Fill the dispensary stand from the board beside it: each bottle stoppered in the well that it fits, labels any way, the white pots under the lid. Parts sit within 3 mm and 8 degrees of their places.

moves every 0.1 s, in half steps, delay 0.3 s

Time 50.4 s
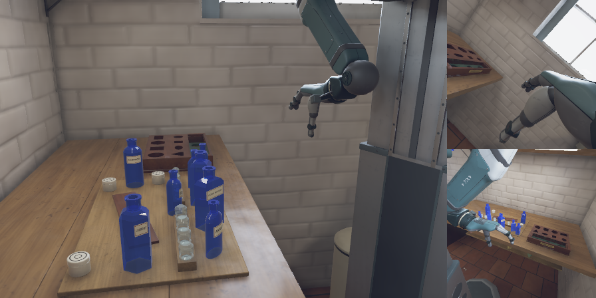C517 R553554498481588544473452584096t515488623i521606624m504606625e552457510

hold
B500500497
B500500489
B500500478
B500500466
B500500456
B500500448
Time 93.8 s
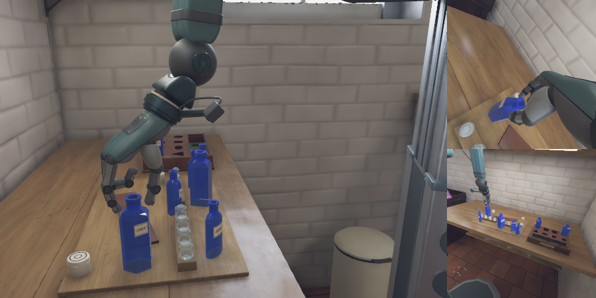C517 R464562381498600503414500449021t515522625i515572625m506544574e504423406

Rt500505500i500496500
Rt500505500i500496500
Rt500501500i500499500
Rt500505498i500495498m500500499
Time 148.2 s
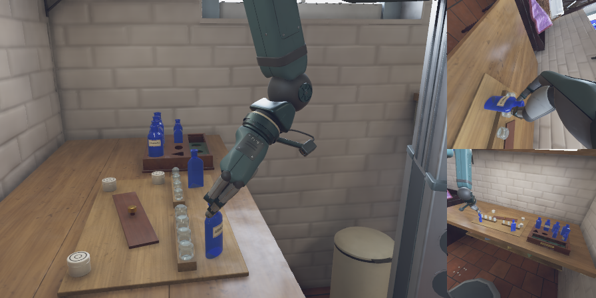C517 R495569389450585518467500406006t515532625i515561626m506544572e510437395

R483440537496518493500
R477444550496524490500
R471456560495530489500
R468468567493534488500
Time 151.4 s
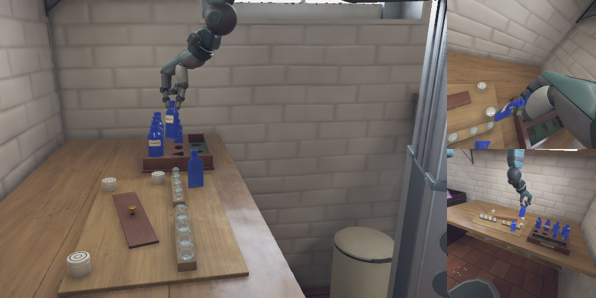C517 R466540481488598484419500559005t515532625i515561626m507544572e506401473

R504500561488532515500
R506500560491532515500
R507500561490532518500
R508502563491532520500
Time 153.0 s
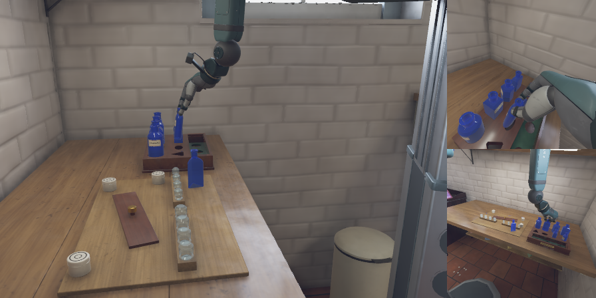C517 R465554529455588485469500595005t515532625i515561626m507544572e514423499

hold
hold
R498506501
R499512503
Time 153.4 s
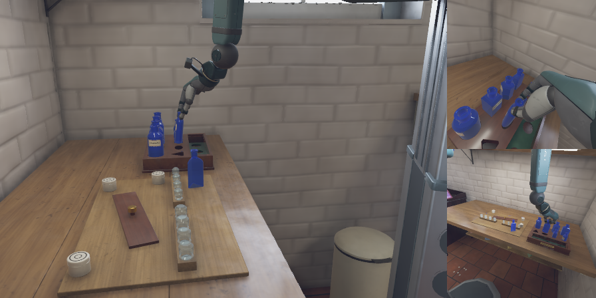C517 R466556529459590485466500594005t515532625i515561626m507544572e514424499

R499514503
R499512503
R502512503
R504512502500502500500
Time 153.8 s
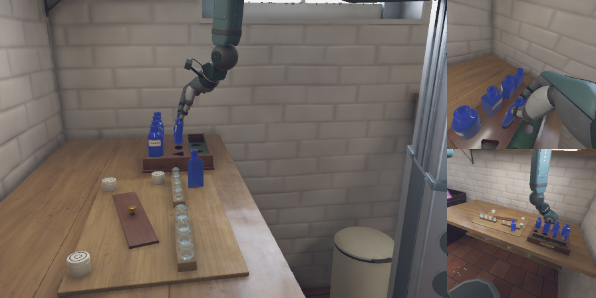C517 R465557529459590485466500594005t515532625i515561626m507544572e514426499

R504510502
R502506503
R500506500
R499508498
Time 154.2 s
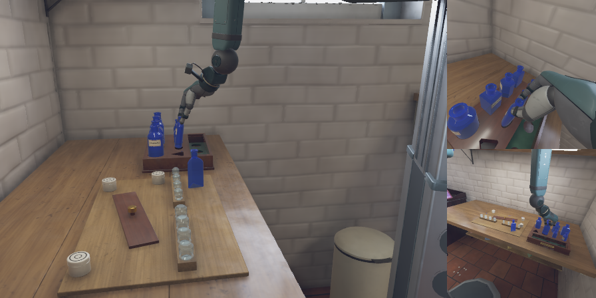C517 R466560530458590485467500594005t515532625i515561626m507544572e514428500

R496510498
R493510497500498500500
hold
hold
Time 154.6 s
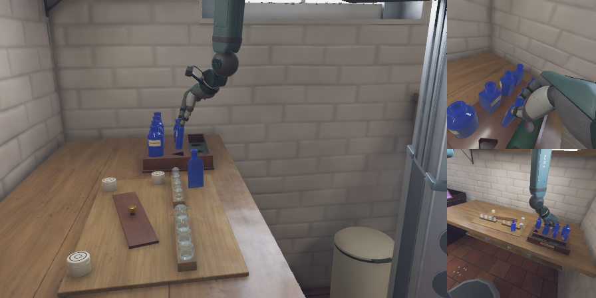C517 R466562530458590485467500594005t515532625i515561626m507544572e514430500

hold
R494508494
R491518489500498500500
R492522491
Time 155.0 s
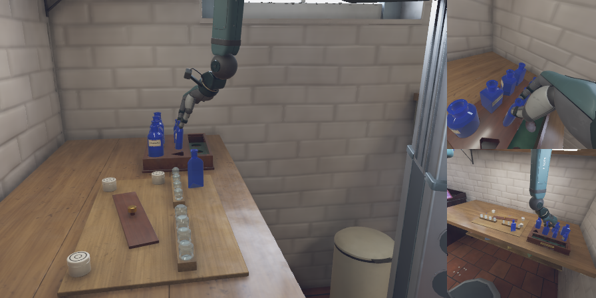C517 R465563530459590485466500594005t515532625i515561626m507544572e514431499

R498520497
R500514500500500500500
R500510500
R500504500
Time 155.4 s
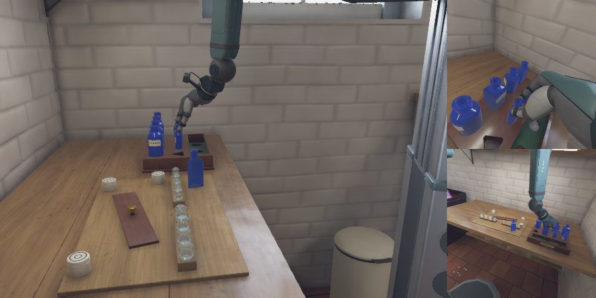C517 R463566528459590484465500594005t515532625i515561626m507544572e513435499

hold
hold
Rt500501500i500499500
Rt500501500i500499500
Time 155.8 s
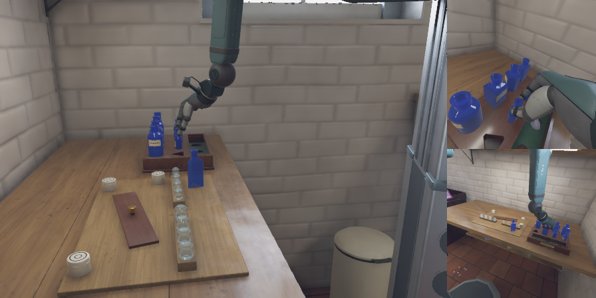C517 R463569528459590484465500594005t515532625i515561626m507544572e513437499

Rt500498500i500502500
Rt500496500i500504500
Rt500491499i499510499m500500501
Rt500494500i499508500
Ri500505500m500500502
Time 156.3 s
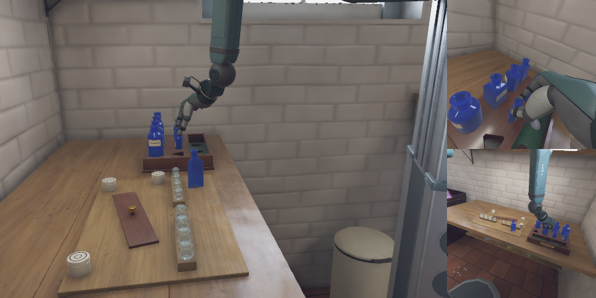C517 R463569528459590484465500594007t515531625i515561626m507544572e513437499

Ri500501500
hold
hold
hold
R500490500
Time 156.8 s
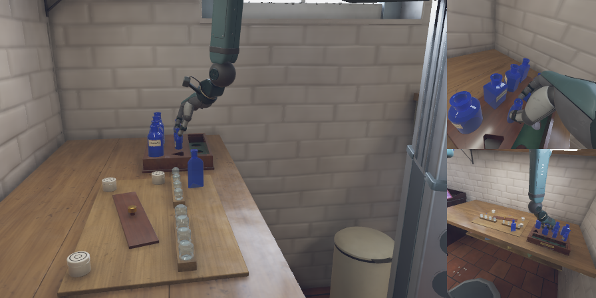C517 R463569528459590484465500594018t515524625i515569626m507544574e513437499

R501478497500498500500
R503460489501496497500
R505444478501492494500
R509440464504486491500
R511446449506480487500
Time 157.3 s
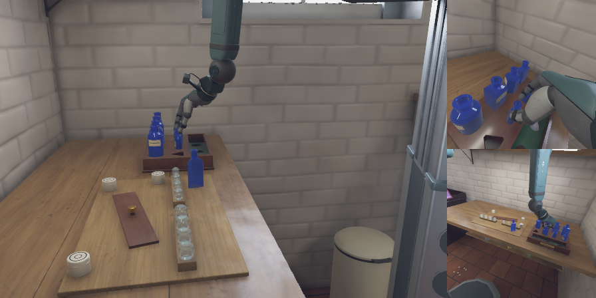C517 R464565528459590484464500593018t515524625i515569626m507544574e513435499

R514462435508474486500
R515478430509470485500
R513490426511468484500
R513498426511466484500
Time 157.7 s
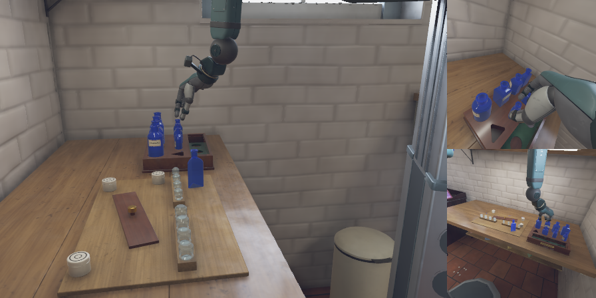C517 R466553519468593483453500589018t515524625i515569626m507544574e512420495

R514500428509466485500
R514502431510466487500
R513502433512466488500
R513500433513466490500
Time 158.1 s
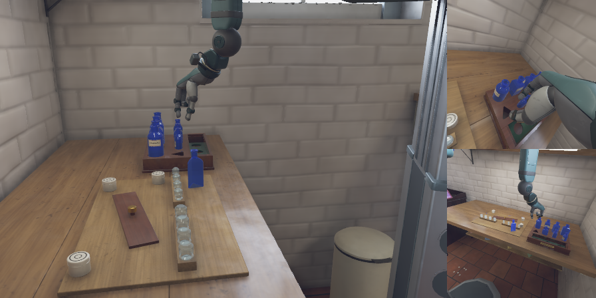C517 R471552504483597485433499574018t515524625i515569626m507544574e509414489

R514500435514466492500
R514502435514466492500
R514502435512466493500
R513502438513466494500
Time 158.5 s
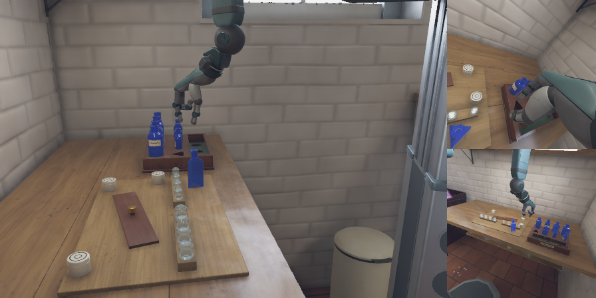C517 R474552492493599491418500558018t515524625i515569626m507544574e506412482

R514508439513466494500
R515516444511468495500
R511522453510474496500
R507526463508478498500
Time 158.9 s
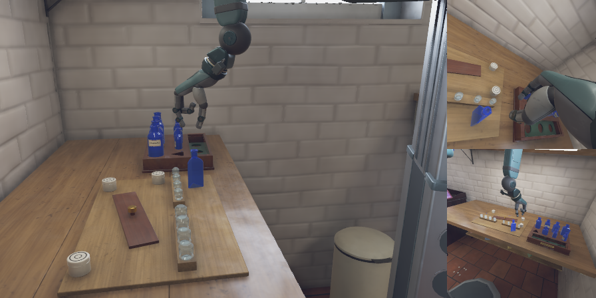C517 R478552478500600502405499532018t515524625i515569626m507544574e503412473

R505522474504486500500
R502516485503492501500
R502508492
R501502497
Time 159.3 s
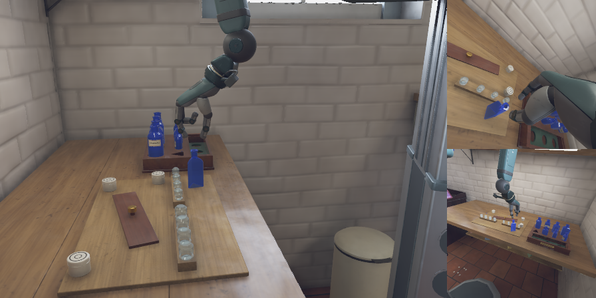C517 R480557469502600510401500513018t515524625i515569626m507544574e499416467

hold
hold
R499520498502498499500
R499540498502496499500
R498546501
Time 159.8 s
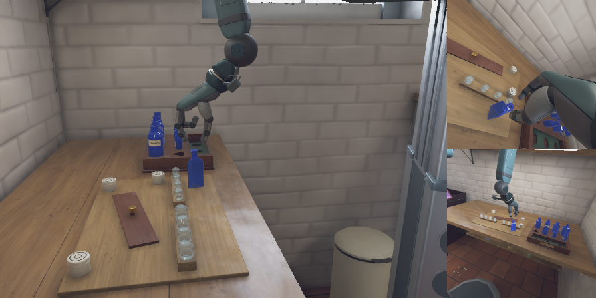C517 R481559467501599510401500511018t515524625i515569626m507544574e498419465

R499538503
R501522502501500502500
hold
hold
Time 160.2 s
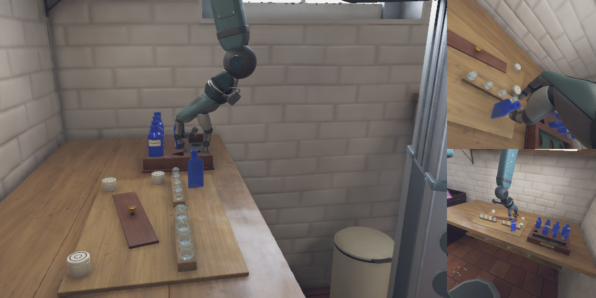C517 R480566467501599511400500509018t515524625i515569626m507544574e497425465

R500500500
Rt500507500i500494500
hold
Rt500507500i500494500
Rt500506500i500494500
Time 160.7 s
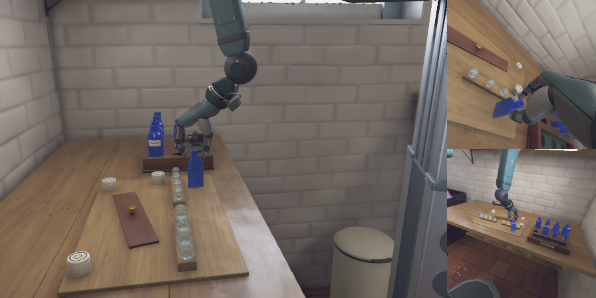C517 R480568467501599512400500509018t515524625i515569626m507544574e497428465

Rt500505500i500494500
Ri501494500
Rt500502499i500498499m500500499
hold
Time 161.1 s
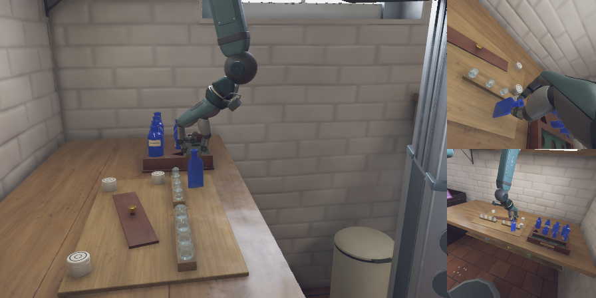C517 R480568467501599512400500509006t515532625i515562626m507544574e497428465

Rm500500498
hold
hold
R499490503
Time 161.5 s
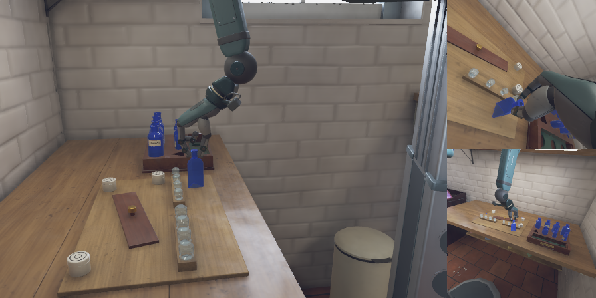C517 R480568467501599512400500509006t515532625i515561626m507544573e497428465

R497478507499502498500
R496462517497508499500
R492448529496514500500
R488448545494520501500
R484456562490528504500
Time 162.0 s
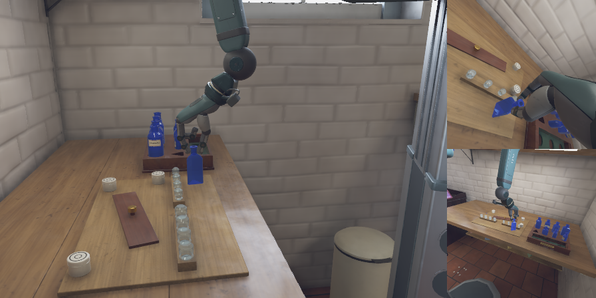C517 R480565468501599511401500511006t515532625i515562626m507544572e497426466

R480470574488534503500
R478482582488536503500
R476488587489536505500
R477492589490536506500
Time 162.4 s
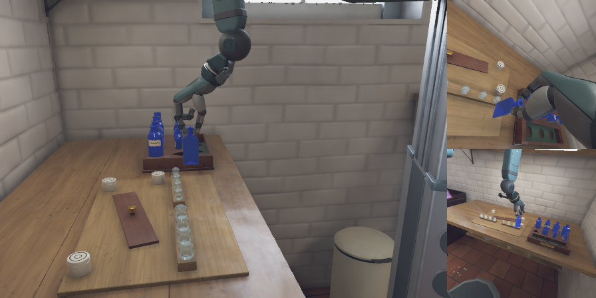C517 R477556477501600506403499525006t515532625i515562626m507544572e501415472

R480498590490534506500
R481506587490532506500
R482512574491528508500
R487514559493522507500
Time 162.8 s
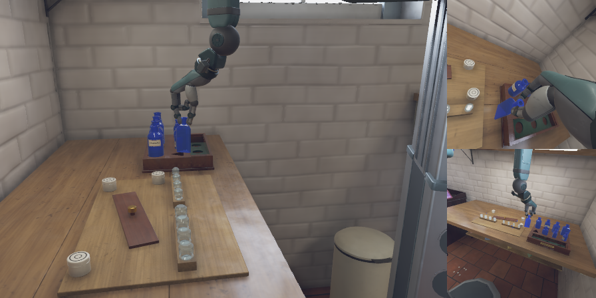C517 R471553497497600496415500553006t515532625i515562626m507544572e506413482

R492514540496514505500
R497510525499508503500
R500506512
hold
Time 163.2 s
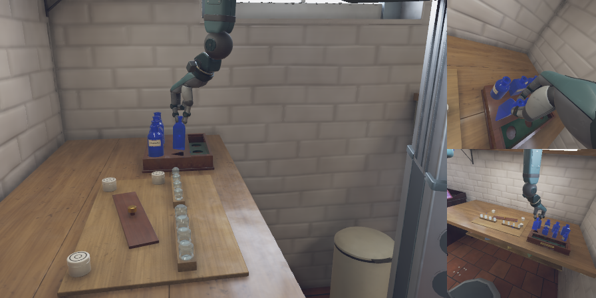C517 R467556511491599490427500568006t515532625i515562626m507544572e509417490

hold
hold
R499502498
R499504498
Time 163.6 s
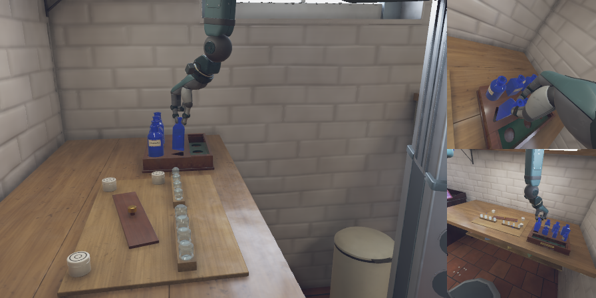C517 R467557513490599490428500570006t515532625i515562626m507544572e510419491

R496506498500500500500
R496506498
R498506497
R498506497
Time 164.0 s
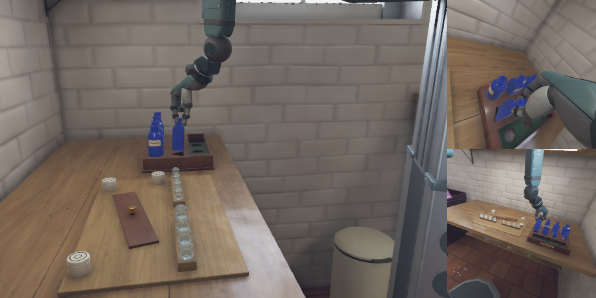C517 R467557513490599490428500569006t515532625i515562626m507544572e510419491

R500508500
R501508502
R502508503
R502506503
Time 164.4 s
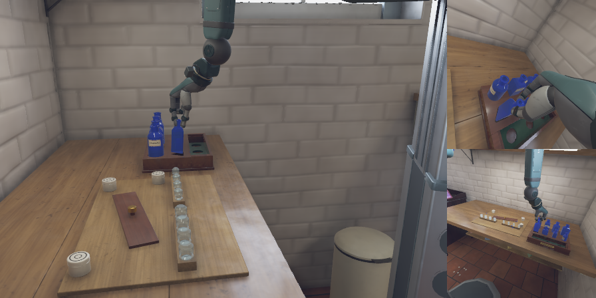C517 R466559512490599490428500569006t515532625i515562626m507544572e509421491

R500510500
R499516498
R499512498
hold
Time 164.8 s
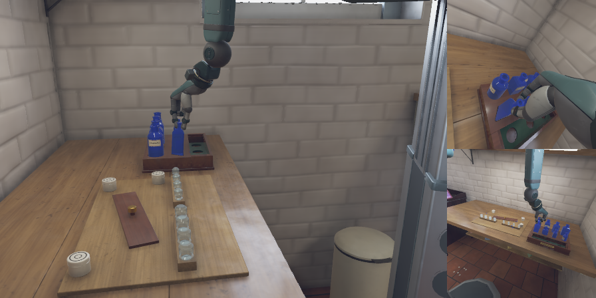C517 R467561513490599490428500569006t515532625i515562626m507544572e509422491

hold
R496508493500498500500
R493518488500496500500
R494522490
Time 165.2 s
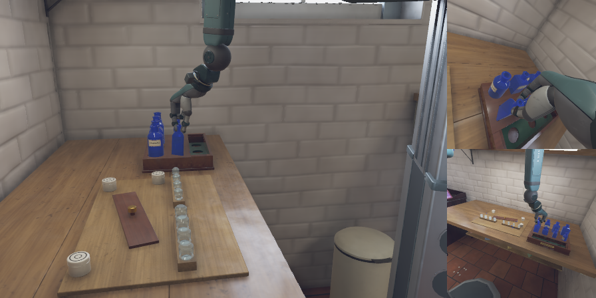C517 R466563513490599490428500569006t515532625i515562626m507544572e509425491

R498520497
R500516500
R500510500
hold
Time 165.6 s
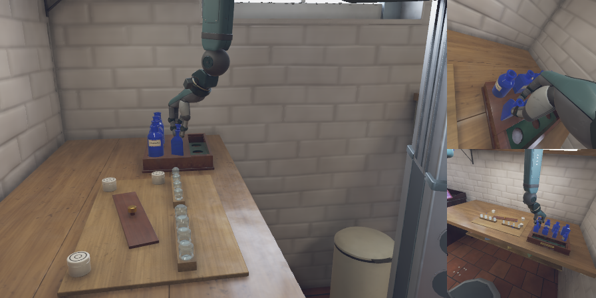C517 R465566511491599490427500568006t515532625i515562626m507544572e508428491

hold
hold
Rt501502500
Rt500501500i500499500
R500500500t500499500i500501500
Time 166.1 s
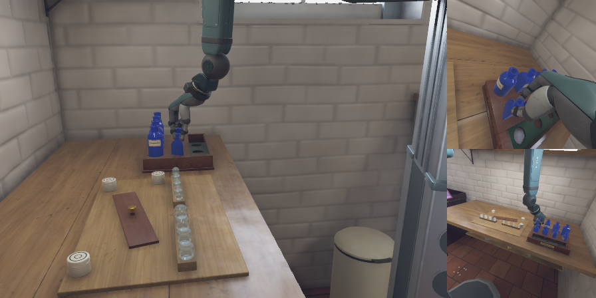C517 R465568511491599490427500568006t515532625i515562626m507544572e507430491

Rt500497500i500503500
Rt500495500i500506500
Rt500493500i500507500m500500501
hold
Rm500500502
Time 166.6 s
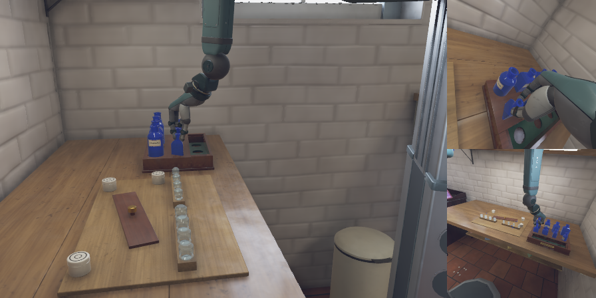C517 R465568511491599490427500568007t515531625i515562626m507544572e507430491

hold
hold
hold
hold
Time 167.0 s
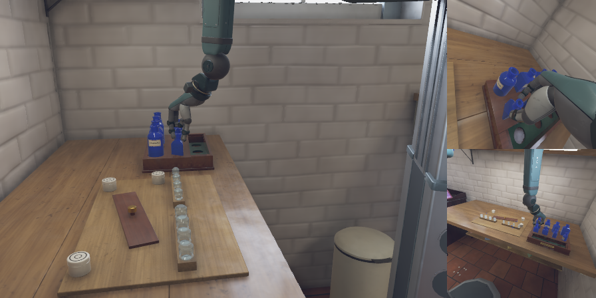C517 R465568511491599490427500568017t515524625i515569626m507544573e507430491

R500490500t501494500i500506500
R500478496
R499460487500496500500t500495500
R496446474500494500500
R490446452500488500500
R486454431502484499500
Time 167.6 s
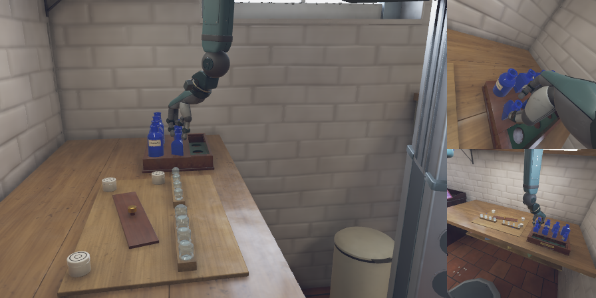C517 R465566511491599490427500568023t515520625i515574626m507544574e508428490

R482472413502478499500
R479488398501476497500
R477500390501474497500
R476508388502472499500
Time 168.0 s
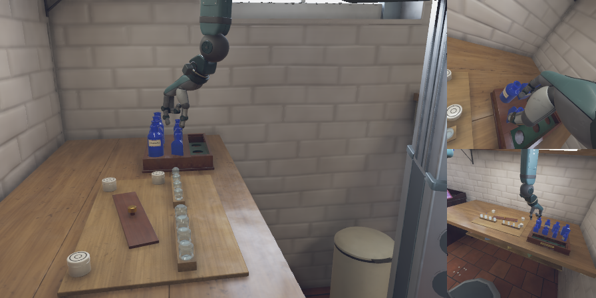C517 R464556503491599490423500563026t515518625i515575626m507544574e506417484

R478510387502472499500
R478510384500472500500
R478510384500472500500
R478510387502472499500
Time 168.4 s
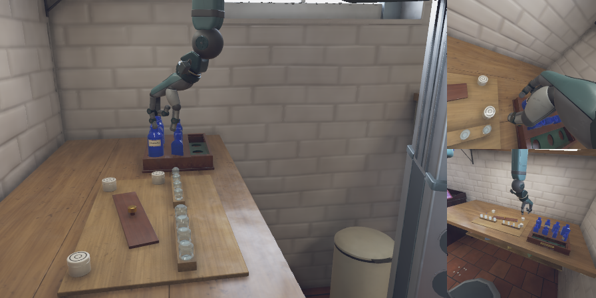C517 R459554479495599490411500545026t515518625i515575626m507544574e501415471

R478508387502472499500
R478508384501472502500
R481510385501472502500
R479510386502472499500
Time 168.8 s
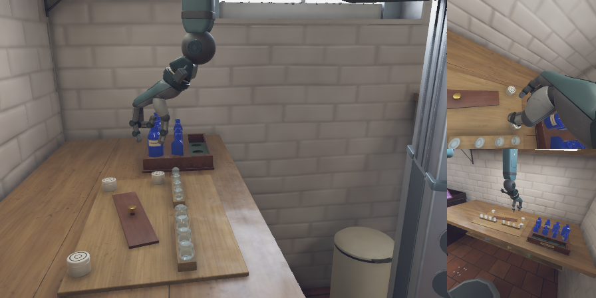C517 R455557455498600490403500525026t515518625i515575626m507544574e497417455

R479508386502474499500
R479508386500474500500
R479510386501474502500
R479510386501476502500
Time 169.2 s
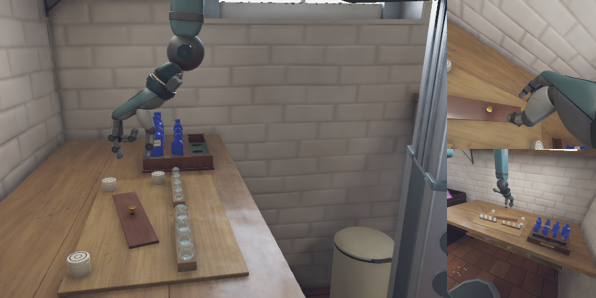C517 R451559434499600492400500507026t515518625i515575626m507544574e496420439

R482510387500478500500
R481514389500478500500
R484524397501480502500
R484534409501482502500
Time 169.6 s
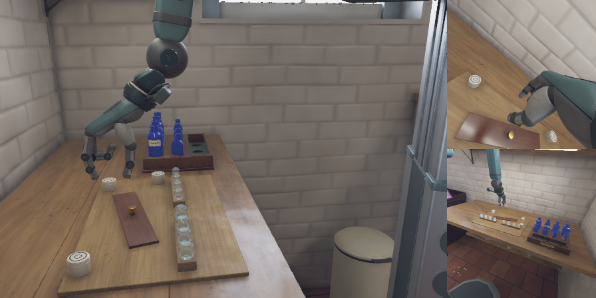C517 R446561410501600493401500487026t515518625i515575626m507544574e497424425

R489542429501486502500
R493544450500490500500
R497536472
R499524487
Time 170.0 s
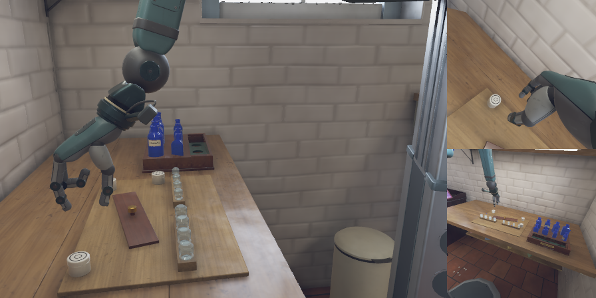C517 R442565388502600494404500472026t515518625i515575626m507544574e500433413

R500514496
hold
hold
hold
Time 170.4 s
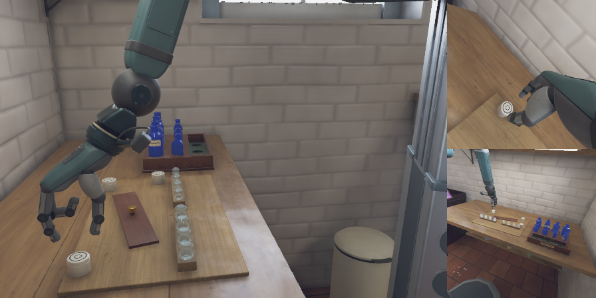C517 R440573378502600495406501466026t515518625i515575626m507544574e501443410

R502518496500498500500
R503538493
R501544494
R501538497
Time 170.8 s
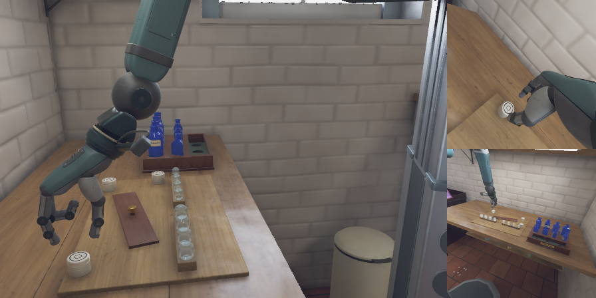C517 R440575378502600495406500466026t515518625i515575626m507544574e502444410

R502524499
hold
hold
hold
